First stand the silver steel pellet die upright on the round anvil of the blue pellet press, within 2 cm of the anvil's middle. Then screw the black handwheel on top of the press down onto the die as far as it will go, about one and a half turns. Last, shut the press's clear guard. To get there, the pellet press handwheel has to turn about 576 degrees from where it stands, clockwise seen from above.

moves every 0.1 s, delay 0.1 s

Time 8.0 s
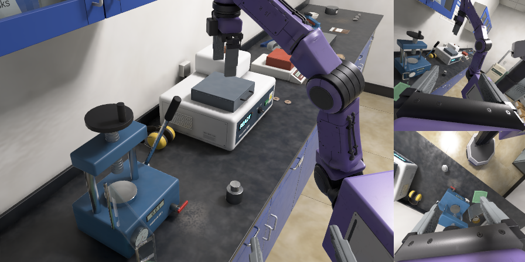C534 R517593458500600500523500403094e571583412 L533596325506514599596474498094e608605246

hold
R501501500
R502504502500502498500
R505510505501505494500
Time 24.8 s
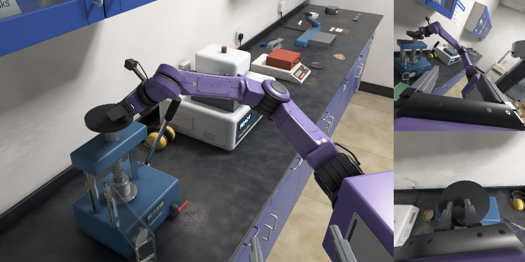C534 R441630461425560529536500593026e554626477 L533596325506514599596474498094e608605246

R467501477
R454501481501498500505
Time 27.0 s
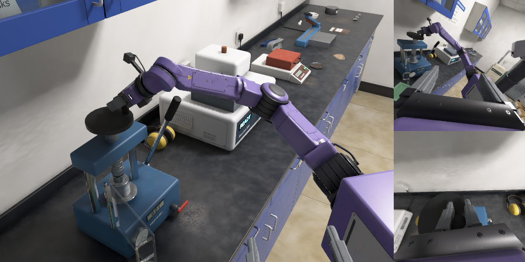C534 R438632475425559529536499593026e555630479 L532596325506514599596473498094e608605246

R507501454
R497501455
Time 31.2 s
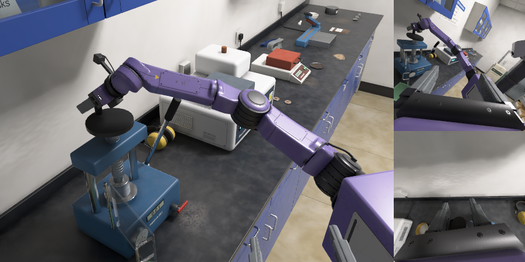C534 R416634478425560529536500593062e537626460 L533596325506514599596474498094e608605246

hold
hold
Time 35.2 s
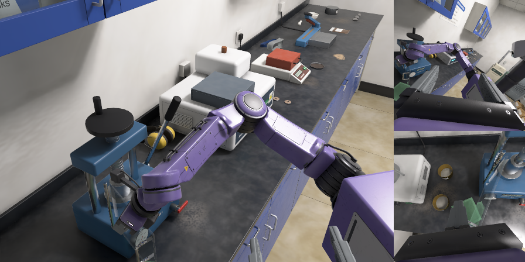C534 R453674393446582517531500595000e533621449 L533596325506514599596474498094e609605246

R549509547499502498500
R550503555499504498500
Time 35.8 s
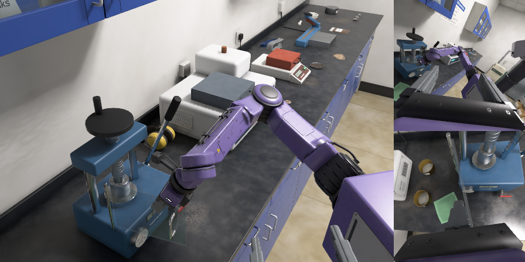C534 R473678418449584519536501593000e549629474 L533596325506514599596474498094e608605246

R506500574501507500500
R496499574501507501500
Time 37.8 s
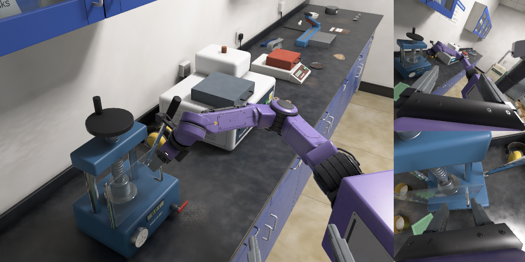C534 R472676460449582527546500589079e569651489 L533596326506514599596474498094e608605246

R534492482500500500514
R525494487
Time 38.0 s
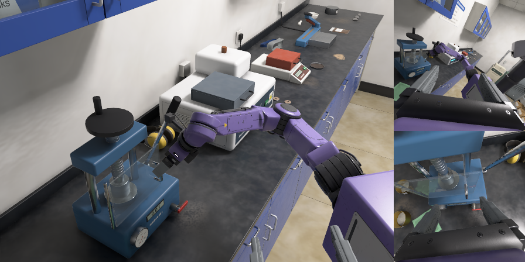C534 R477675457448581527546500589093e570653490 L533596325506514599596474498094e608605246

R515497493
L499500501
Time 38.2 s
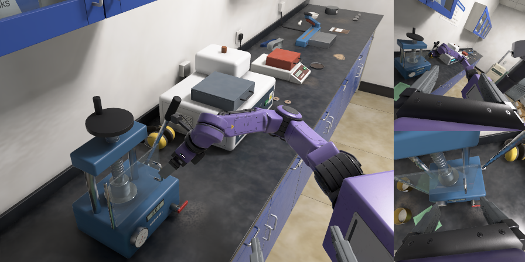C534 R481674455448581526546500589093e572656490 L533596325506514599596474498094e609605246

hold
R501499499
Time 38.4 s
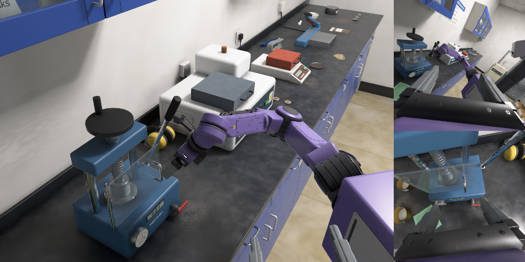C534 R482674455448581527546500589093e572656490 L533596325506514599596474498094e608605246

hold
hold
hold
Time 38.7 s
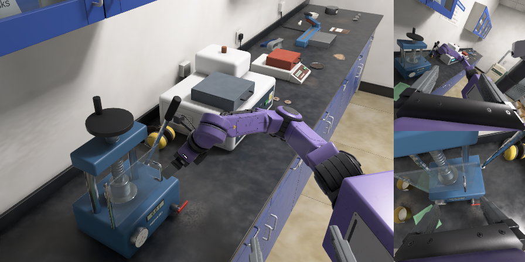C534 R482673455449582527546500589093e572656490 L533596325506514599596474498094e608605246

R500500500
R499500499
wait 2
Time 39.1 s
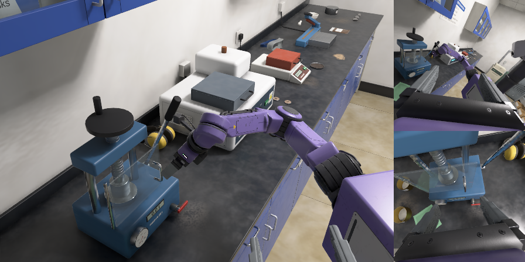C534 R482674455449582527546500589093e572656490 L533596325506514599596474498094e608605246

hold
hold
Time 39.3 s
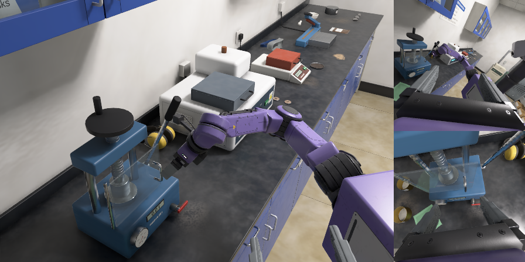C534 R482674455449582527546500589093e572656490 L533596325506514599596474498094e608605246

hold
hold
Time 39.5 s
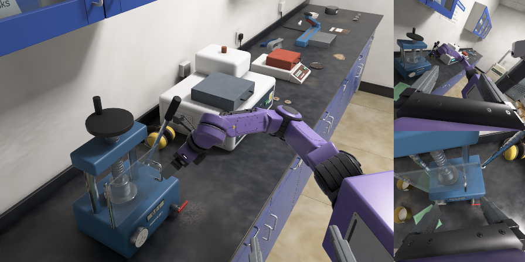C534 R482674455449582527546500589093e572656490 L533596325506514599596474498094e608605246

hold
hold
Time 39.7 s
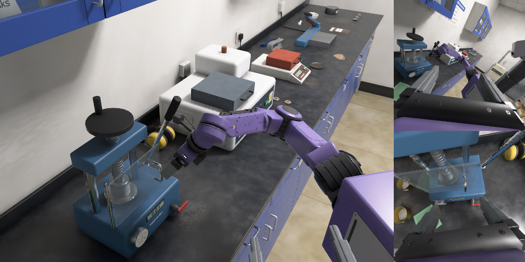C534 R482674455449582527546500589093e572656490 L533596325506514599596474498094e608605246

hold
hold
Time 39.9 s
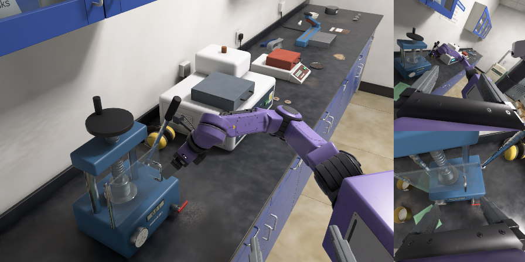C534 R482674455449582527546500589093e572656490 L533596325506514599596474498094e608605246

done
